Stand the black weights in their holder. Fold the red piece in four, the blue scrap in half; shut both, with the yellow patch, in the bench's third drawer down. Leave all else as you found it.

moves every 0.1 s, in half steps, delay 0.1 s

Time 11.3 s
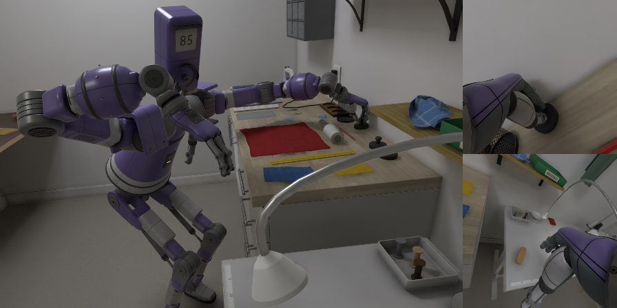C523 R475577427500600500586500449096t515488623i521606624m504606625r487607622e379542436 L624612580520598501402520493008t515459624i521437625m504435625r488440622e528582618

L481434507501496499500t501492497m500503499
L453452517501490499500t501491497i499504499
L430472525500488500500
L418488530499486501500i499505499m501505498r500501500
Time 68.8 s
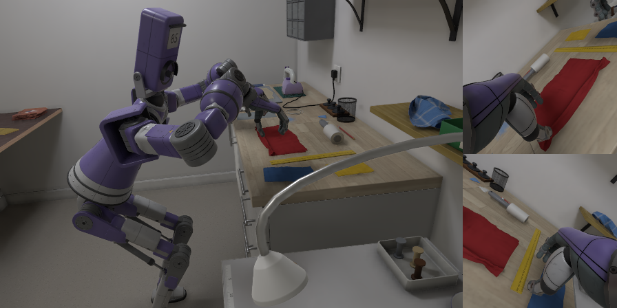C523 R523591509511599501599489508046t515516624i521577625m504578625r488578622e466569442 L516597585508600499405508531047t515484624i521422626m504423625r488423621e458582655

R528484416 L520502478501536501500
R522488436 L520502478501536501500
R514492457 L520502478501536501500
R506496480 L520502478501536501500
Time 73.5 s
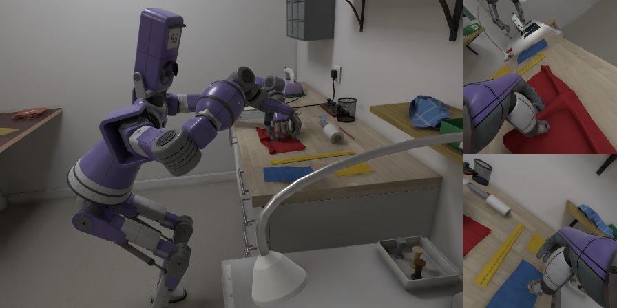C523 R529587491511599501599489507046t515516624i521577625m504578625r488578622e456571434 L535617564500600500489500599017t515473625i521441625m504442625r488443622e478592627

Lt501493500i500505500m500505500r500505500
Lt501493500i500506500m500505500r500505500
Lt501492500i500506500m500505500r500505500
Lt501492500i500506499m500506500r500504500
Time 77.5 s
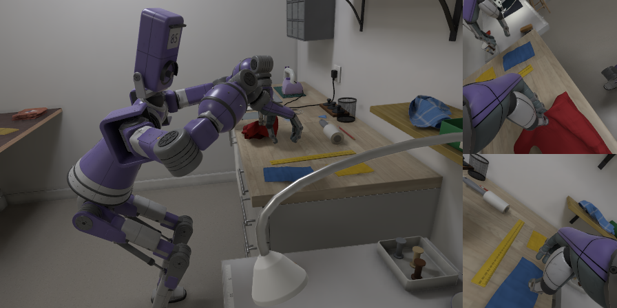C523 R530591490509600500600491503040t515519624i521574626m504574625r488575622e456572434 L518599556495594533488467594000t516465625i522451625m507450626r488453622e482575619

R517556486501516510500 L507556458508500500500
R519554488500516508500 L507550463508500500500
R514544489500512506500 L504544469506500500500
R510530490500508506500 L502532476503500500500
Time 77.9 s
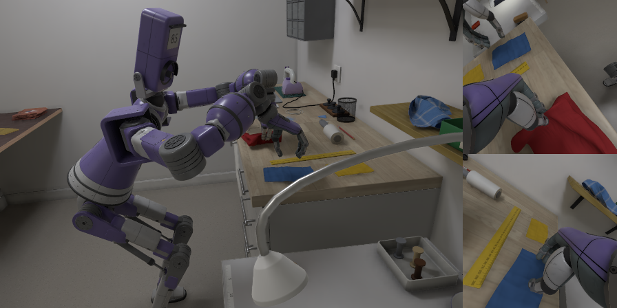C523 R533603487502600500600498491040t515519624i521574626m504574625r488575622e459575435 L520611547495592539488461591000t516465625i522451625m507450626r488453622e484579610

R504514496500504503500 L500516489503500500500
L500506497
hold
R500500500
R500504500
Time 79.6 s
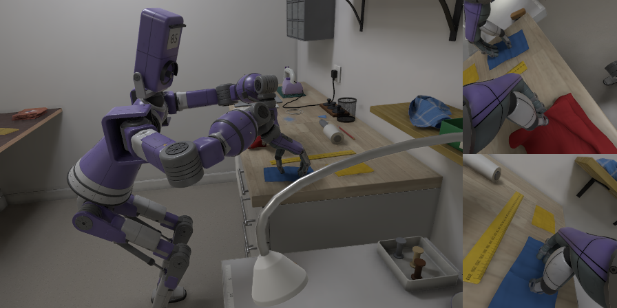C523 R534617486501600500599499489039t515519624i521573625m504574625r488575622e458580434 L520614545495591540488459590000t516465625i522451625m507450626r488453622e485580608

Rt500505500r500495500 L502498496t500498497i500490500m498486500r499485501
Rt500505500i500495500m500495500r500495500 L503496489493500498500t500516500i500478501m501478501r499477500
Rt500505500i500495500m500495500r500495500 L503496483484500498500t500521500i500475499m501481499r500482500
Rt500506500i500495500m500495500r500495500 L505498479476500498500t500520501m500484499r501490499
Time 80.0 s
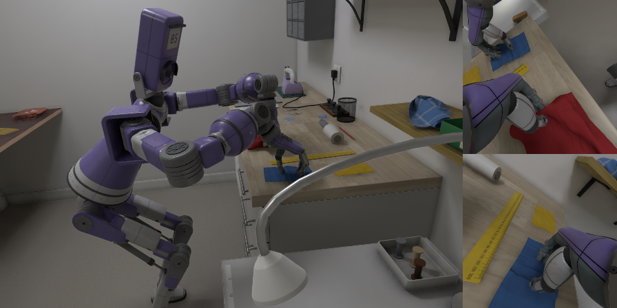C523 R534617486500600500599500489032t515521625i521568625m504568625r488569622e458580434 L520613544495593537487463592018t515469624i521437626m504435627r487435622e485580607

Rt500506500i500495500m500495500r500495500 L505500473469500496500t500508500i500492499m500493499r501492499
Rt500507500i500495500m500495500r500495500 L505494470466500496500i500499500
Rt500507500i500495500m500495500r500495500 L505484473469500496500
Rt500508499i500495500m500495500r500495500 L503460483475500496500
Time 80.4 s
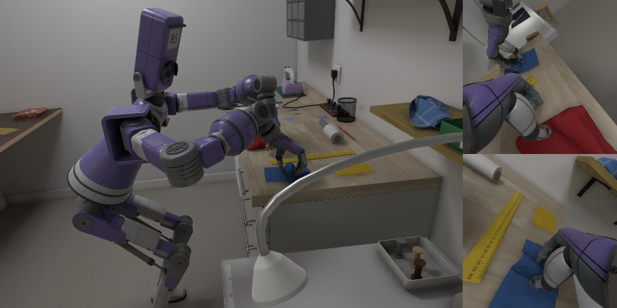C523 R534617486500600500599500489023t515523625i521562625m504562625r488563622e458580434 L521612537498599515487484598043t515482624i521424625m504425625r488425621e484585611

Rt500509499i500495500m500495500r500495500 L504438493480500497500
Ri500495500m500495500r500495500 L517428503480496497500e498476513
Rt501507500i500495500m500495500r500495500 L531434509476492495500e495482518
Rt501506500i500495500m500495500r500495500 L546452520470488495500
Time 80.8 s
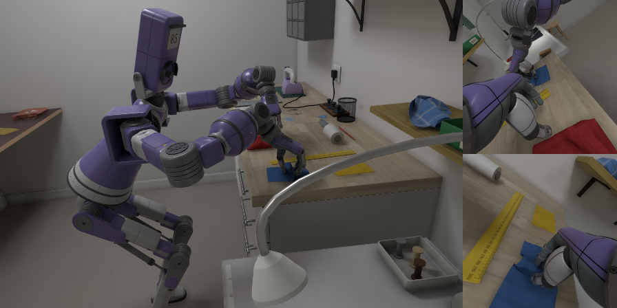C523 R534617486500600500599500489010t514530625i521555626m504556625r488556622e458580434 L523599536501600499485501599042t515482624i521425625m504425625r488424621e484584613

Rt500506500i500494500m500495500r500495500 L554472526470484495500
Rt500507500i500494499m500494500r500494500 L552486526476484495500
Rt500508500i500495499m500494500r500494500 L541492517482488495500
Rt501509499 L524496508
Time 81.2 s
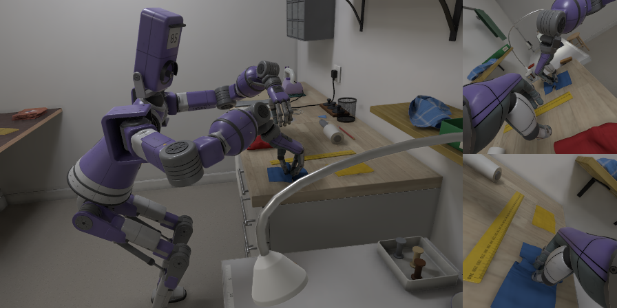C523 R534617486500600500599500489000t514534625i521549625m504549626r488550622e458580434 L534593540506598479475521594042t515482624i521425625m504425625r488424621e482585618

Rt501510499
Rt501512497i499496499m500497498 L501500499500500500500
Rt503524491i499489495m501494496
Rt504535483i498481491m501490494
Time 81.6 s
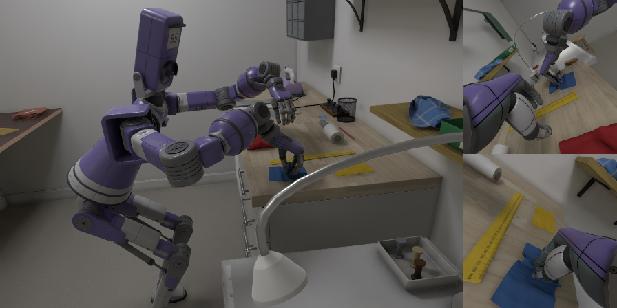C523 R534617486500600500599500489000t514537626i521550625m503547626r488547622e458580434 L535592540507597477474524593042t515482624i521425625m504425625r488424621e482586619

Rt505539481i497479490m502489494
Rt505538481 L501502499
L503502497
Ri497480490
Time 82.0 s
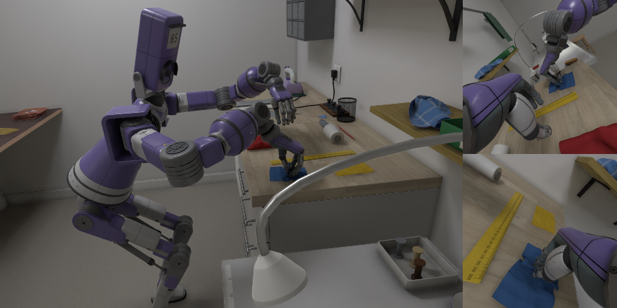C523 R534617486500600500599500489000t514538625i521548625m503546625r488547622e458580434 L535592540507597477474524593042t515482624i521425625m504425625r488424621e482586619

Rm503491495
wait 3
R497494497500498500500
R492476497500492500500
R482450498500486500500
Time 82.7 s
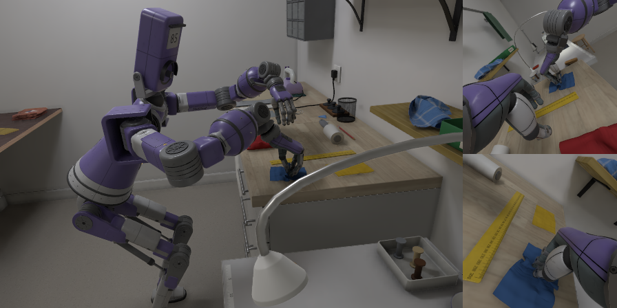C523 R534617486500600500599500490000t514539625i522549625m503546625r488547622e457580434 L536593540507597477474524593042t515482624i521425625m504425625r488424621e482586619

R472434499500484500500
R456436497500480500500
R441452495500478500500
R429470495500480500500
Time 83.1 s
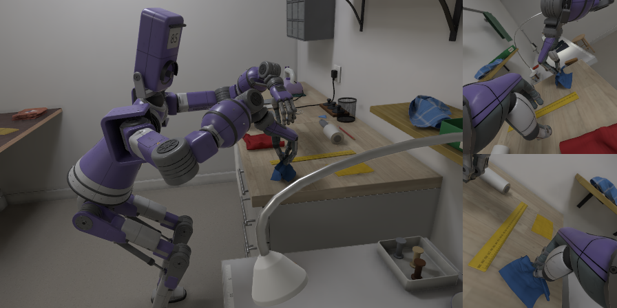C523 R528604486501600500600499502000t514540625i522549625m503546625r488547622e453576432 L536593540507597477474524593042t515482624i521425625m504425625r488424621e482586619

R422480493499480501500
R422486493500482503500
R437490494500482506500
R486508500498488513500
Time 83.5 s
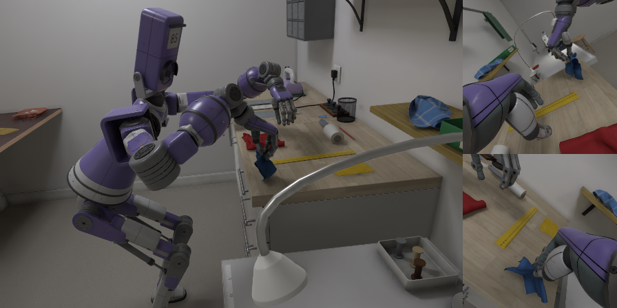C523 R512599485501600500599499517000t514540625i522549625m502546625r488547622e441576426 L536593540507597477474524593042t515482624i521425625m504425625r488424621e482586619

R538524503495494521500
R566534506495498527500e571492532
R571534505495500524500
R571532505495502521500
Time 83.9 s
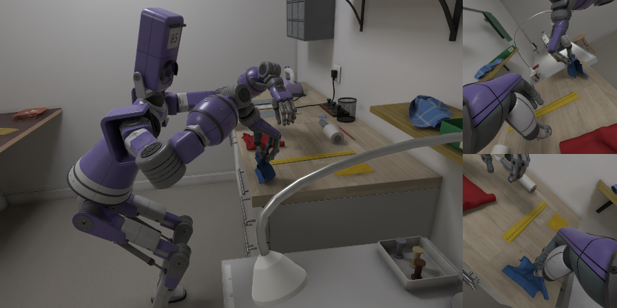C523 R515603485487599497596514523000t514540625i522549625m502546625r488547622e448575429 L536593540507597477474524593042t515482624i521425625m504425625r488424621e482586619

R571536505494500522500m503491494
R569536504494500522500
R564538503495500521500
R554528504494500517500
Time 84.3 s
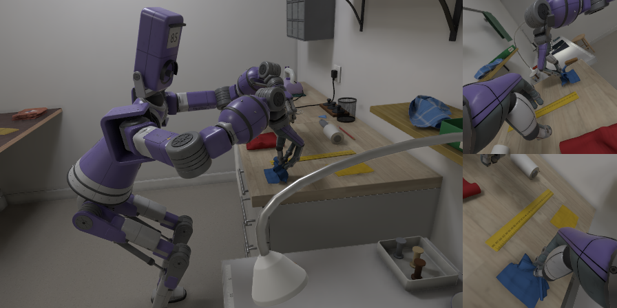C523 R530610485470595493593531522000t514541625i522550626m502546625r488547622e464576439 L536593540507597477474524593042t515482624i521425625m504425625r488424621e482586619

R539514504495500513500
R521504502
hold
R501500499
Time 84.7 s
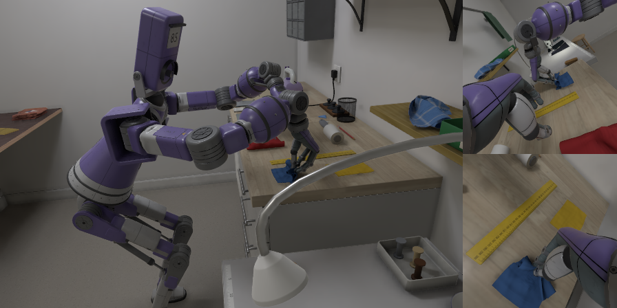C523 R538614486460591491589541521000t514542624i522550626m502547626r488547622e473576449 L536593540507597477474524593042t515482624i521425625m504425625r488424621e482586619

hold
hold
hold
hold
hold
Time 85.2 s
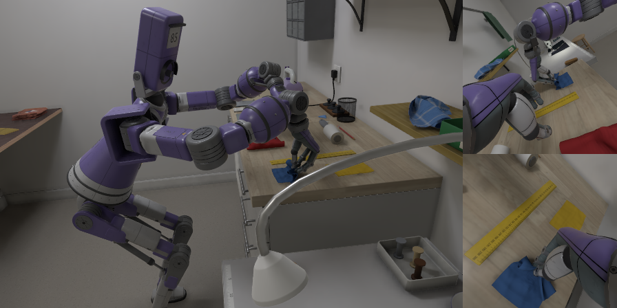C523 R538614486461591491589540521000t514542624i522550626m502547626r488547622e473576448 L536593540507597477474524593042t515482624i521425625m504425625r488424621e482586619

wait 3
R508502500498500510500
R517506501494500520500
R525508504492500527500
R527508505492500532500
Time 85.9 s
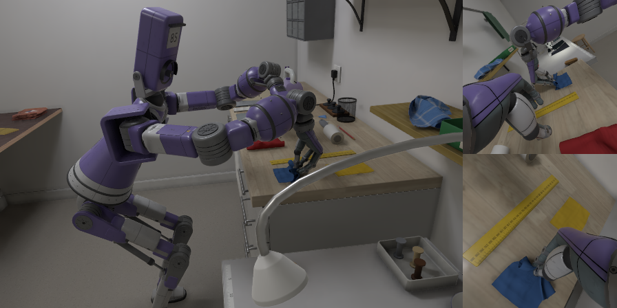C523 R540615486452587489585550520000t514542624i522550626m502547626r488547622e476575453 L536593540507597477474524593042t515482624i521425625m504425625r488424621e482586619

R524508505492500529500
R518506502494500522500
R510504499495500513500
R503500500
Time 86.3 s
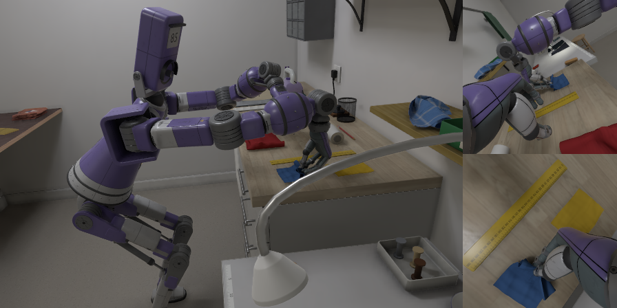C523 R544616486435575485573566517000t514542624i522551626m502547626r488547622e486573473 L536593540507597477474524593042t515482624i521425625m504425625r488424621e482586619

hold
R500500500500500500500
hold
hold
